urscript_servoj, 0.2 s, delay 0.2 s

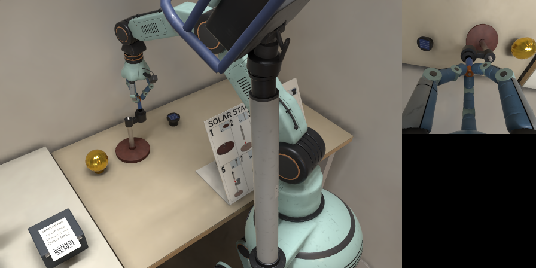R joints -4 29 76 -1 65 -56, 556 34 231, 0 0 -100, 50 86 0, 9, tips 0 -12 146, 11 7 146, -11 6 146. Torso joints 220. Base. Camera -309 697 1020, 49 -56 -67, -75 -66 2
servoj([-0.0612, 0.4988, 1.3288, -0.0138, 1.1402, -0.9761])
rq_move(239)
set_thumb([0.000, -0.012, 0.146])
set_index([0.011, 0.007, 0.146])
set_middle([-0.011, 0.006, 0.146])
set_torso([0.220])
set_base([0.000, 0.000, 0.0000])

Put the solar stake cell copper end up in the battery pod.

servoj([-0.0546, 0.5077, 1.3315, -0.0028, 1.1285, -0.9872])
rq_move(255)
set_thumb([0.000, -0.003, 0.141])
set_index([-0.002, 0.000, 0.139])
set_middle([0.002, -0.002, 0.138])
